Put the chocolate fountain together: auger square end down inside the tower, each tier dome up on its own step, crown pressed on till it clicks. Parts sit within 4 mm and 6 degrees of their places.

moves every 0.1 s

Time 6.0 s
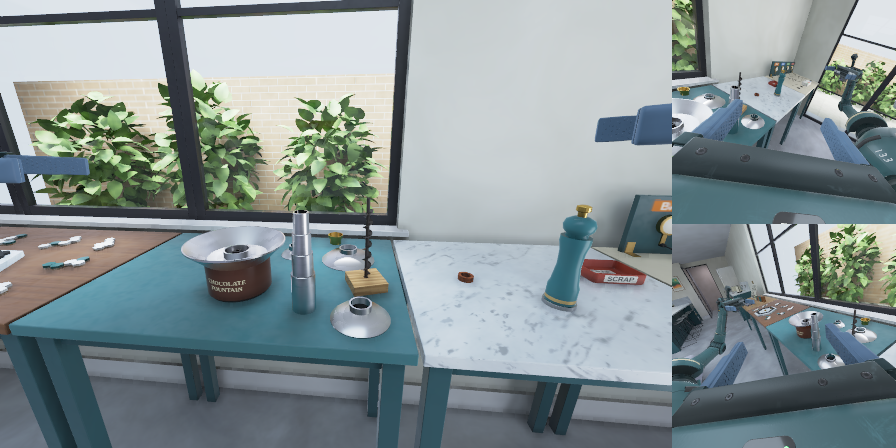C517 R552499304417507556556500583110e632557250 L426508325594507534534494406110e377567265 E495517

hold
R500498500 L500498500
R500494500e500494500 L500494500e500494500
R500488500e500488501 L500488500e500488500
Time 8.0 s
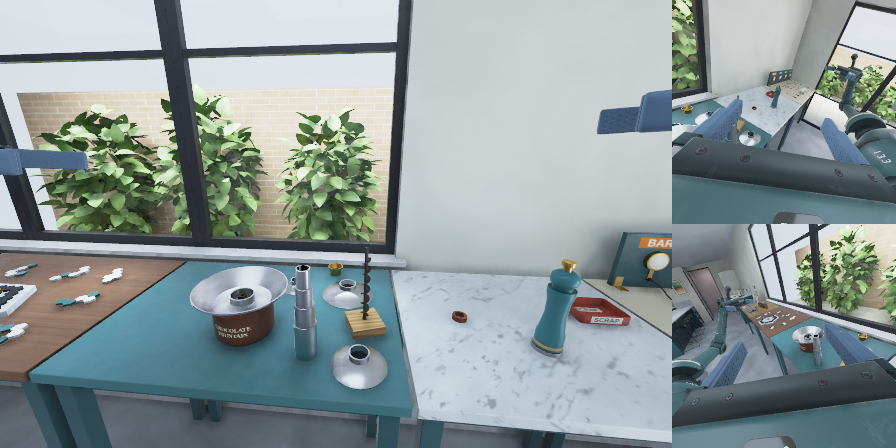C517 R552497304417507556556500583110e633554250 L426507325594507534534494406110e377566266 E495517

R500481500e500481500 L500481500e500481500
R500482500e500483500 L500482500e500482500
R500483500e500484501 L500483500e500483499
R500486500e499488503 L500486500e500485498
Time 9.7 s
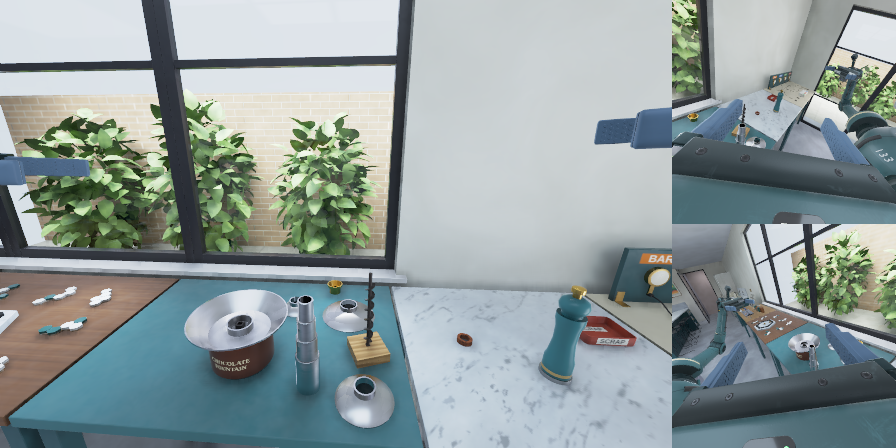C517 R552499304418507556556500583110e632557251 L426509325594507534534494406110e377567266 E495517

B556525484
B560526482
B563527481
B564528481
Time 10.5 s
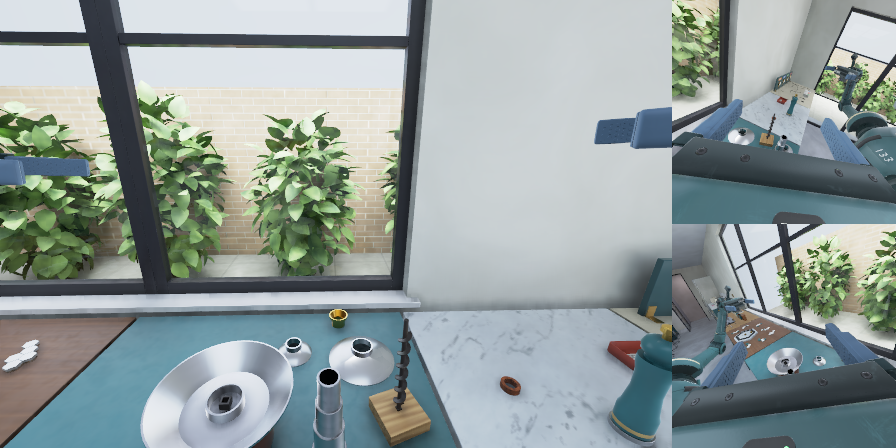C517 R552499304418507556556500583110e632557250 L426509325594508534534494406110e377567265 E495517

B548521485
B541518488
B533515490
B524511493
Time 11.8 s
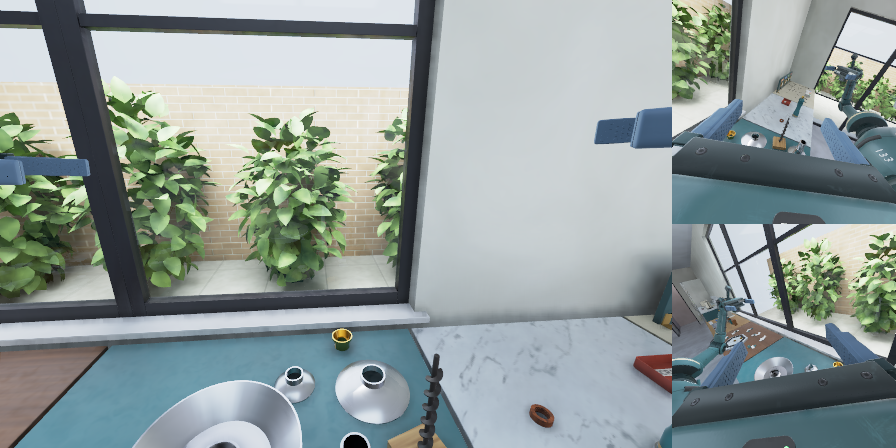C517 R552499304418507556556500583110e632557250 L426509325594507534534494406110e377567265 E495517

E514520
E533546
E548569
E551572
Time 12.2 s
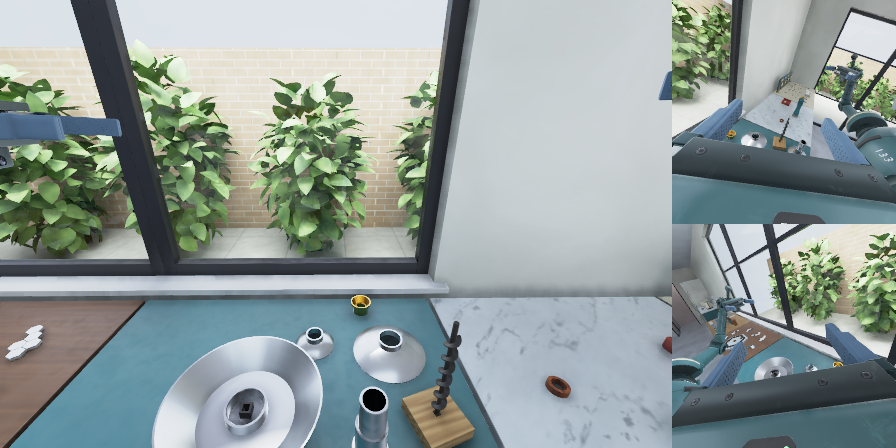C525 R560496299424507564564500576110e634554237 L436506332597507524524494403110e381564278 E501525

E537553
hold
hold
hold
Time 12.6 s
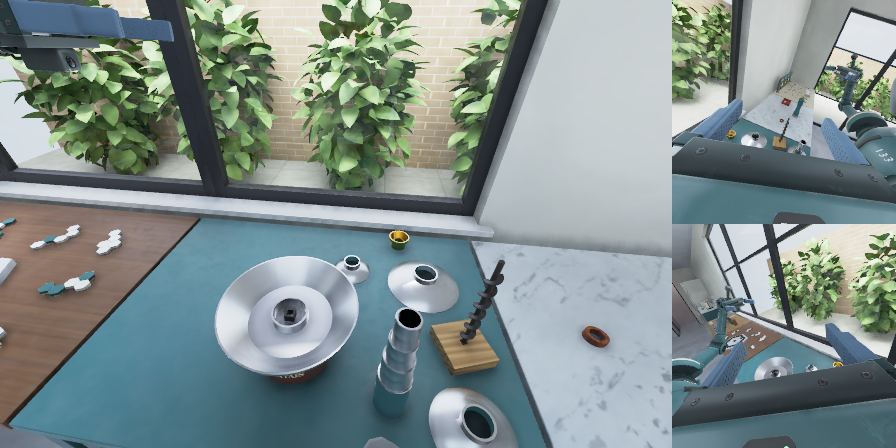C536 R568492292433507573574500568110e634550221 L450501340599507511512494401110e389560294 E508536

hold
hold
hold
R504508499502497502460 L496506494500499503466
R509517498504494504460 L491512488499498507500
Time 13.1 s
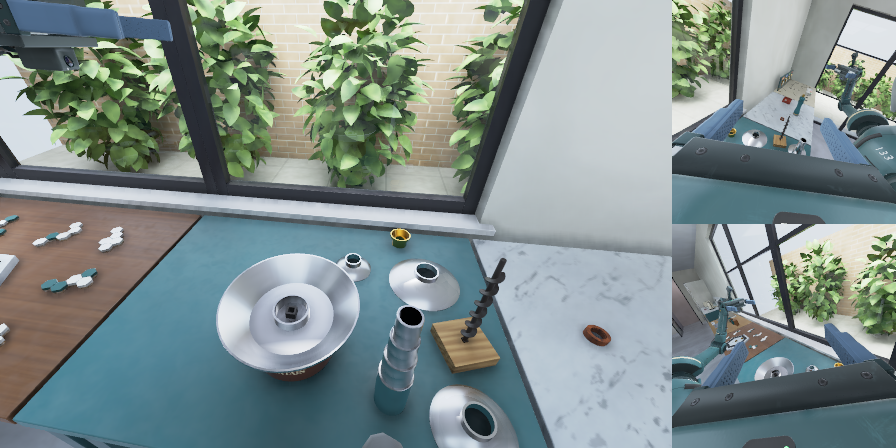C536 R569494291431504572572500569103e634553222 L449503339599510512513494401104e388560293 E508536

R516527496507490506460 L488517483499497509500
R520534495509487507460 L486519480499497509500
R522538495510486508460 L487518482498497509500
R521538496509486508464 L488516485498497510500
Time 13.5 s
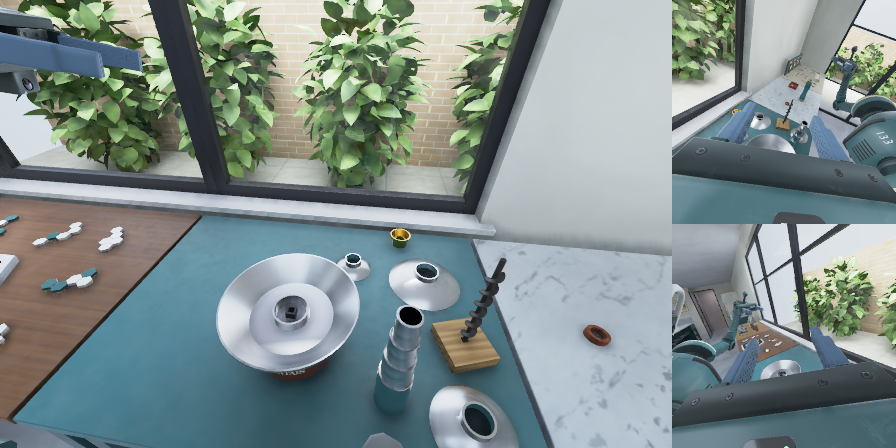C536 R578508289419488558558498581067e623582232 L444510332596524516518494402076e381560284 E508536

R518534497509487508500 L485520481498497512500
R513529500507488506500 L482525476498496515500
R506522503502493500500 L483527476498495516500
R502517506497498494500 L487526479498496515500e492503481
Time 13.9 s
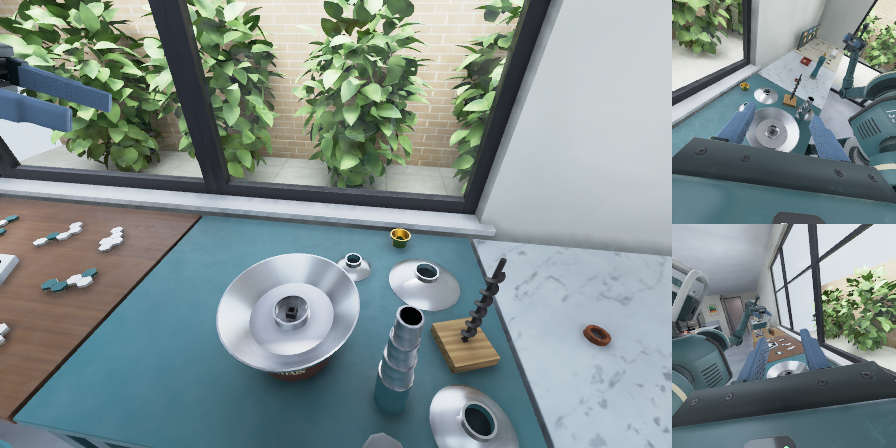C536 R582520290413480545547494588045e611597236 L437520322588543521526496403076e374558272 E508536

R499517510493502489500 L491526482498497512500
R496518513490504486500 L494527483498497511500
R494518514489504484500 L496532483499497511500
R493517515489504484500 L497535483499497512500
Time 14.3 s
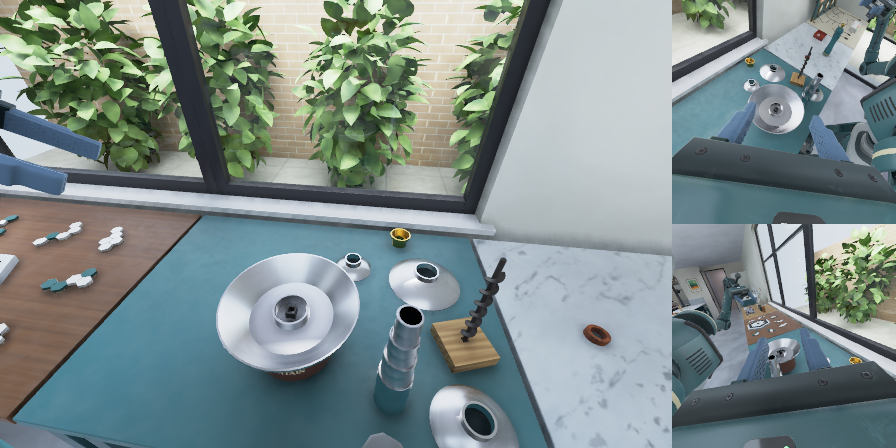C536 R581527295414505550550497587045e617591232 L435532315578557525531499405076e374565268 E508536

R493516516489505484500 L499530487498497510500
R492516515489505484500 L500520491498498507500e501508493
R492517515489505484500 L500510495e499502494
R493518515489505485500 L500503498500500501500
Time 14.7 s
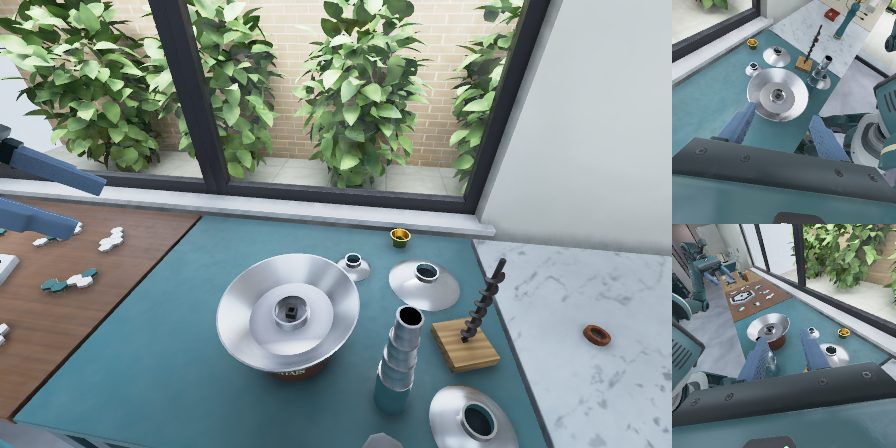C536 R577534302422532553555498583045e625579230 L435540312572564525533500406076e375570266 E508536

R493518515490504485500
R493519514490504485500
R492520514489504486500
R492522515489504487500e510458502
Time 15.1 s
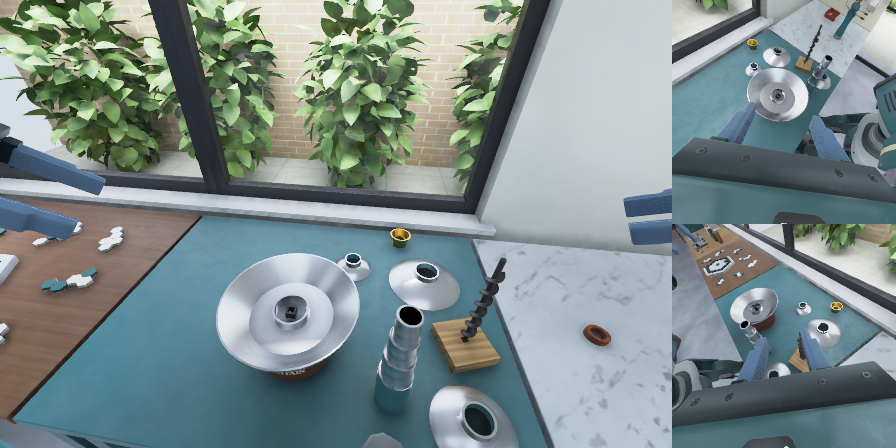C536 R574542308434556550560499580045e632562227 L435540312572564526533500406076e375570266 E508536

R492523516490504488500e504477516
R491524517491504489500
R489526517489504488500
R487529518488504487500
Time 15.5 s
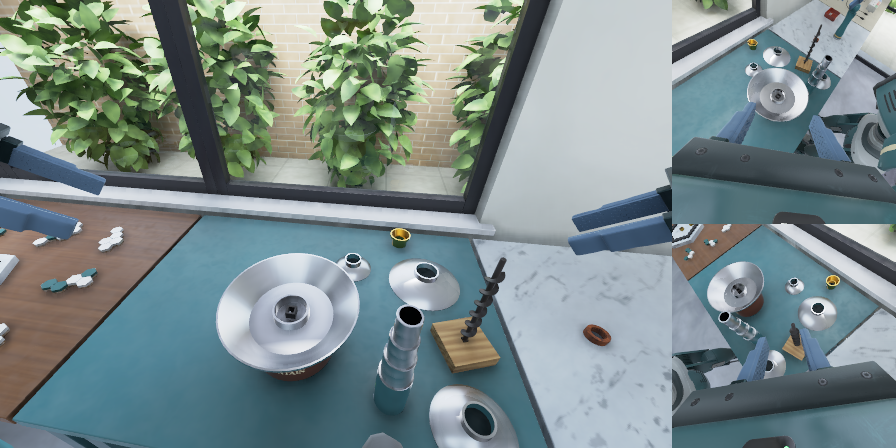C536 R570552315448574543564500577045e632557239 L435540312572564526533500406076e375570266 E508536

R487529519488504486500e487502546
R488528518489503487500
R491523514491503489500
R493517509494502492500
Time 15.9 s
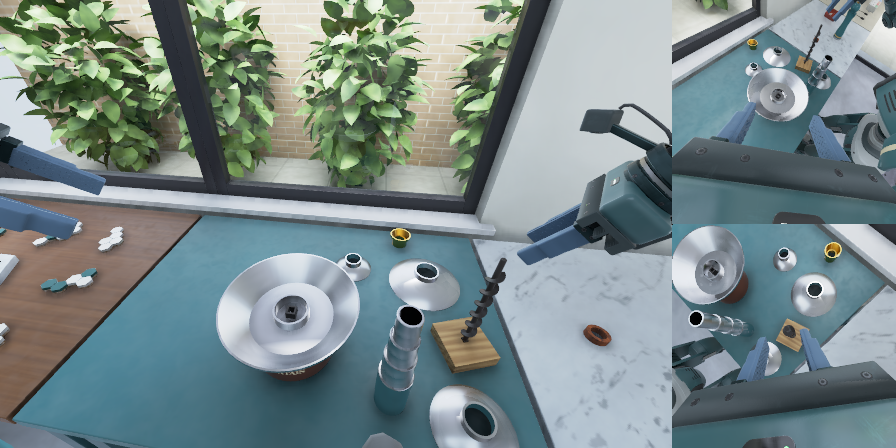C536 R565563322464587533568500573045e626559256 L435540312572564526533500406076e375570266 E508536

R496509505497501496500 L500500500
R498504502499501498500
hold
R500500500500500500500
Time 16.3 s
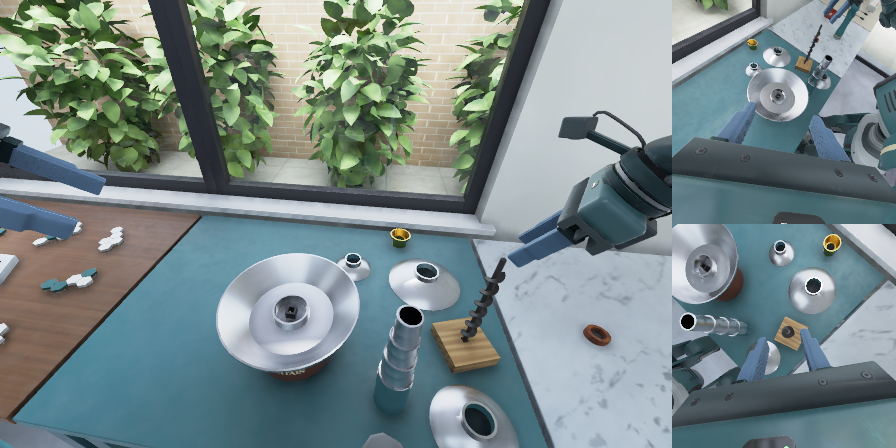C536 R564564323467589532569500573045e625559259 L435540312572564526533500406076e375570266 E508536

hold
hold
R497507504
R493514508
R490519510
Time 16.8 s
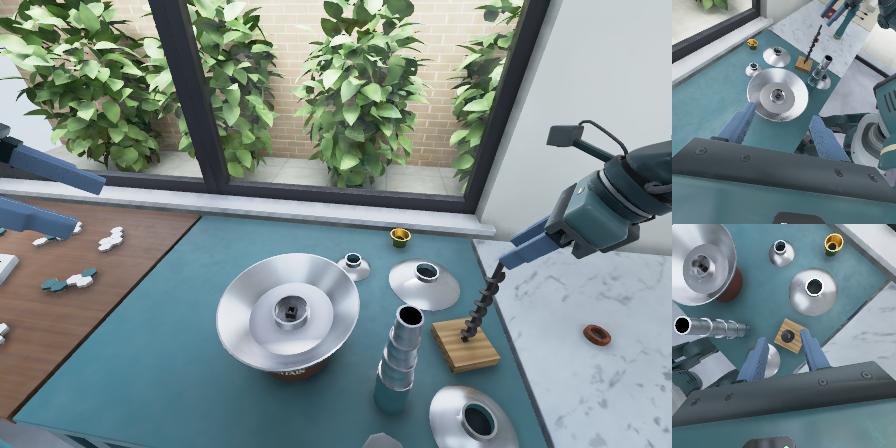C536 R563568325466589532568500573045e624560260 L435540312572564526533500406076e375570266 E508536

R490520509
R492518507
R495514505
R497508503
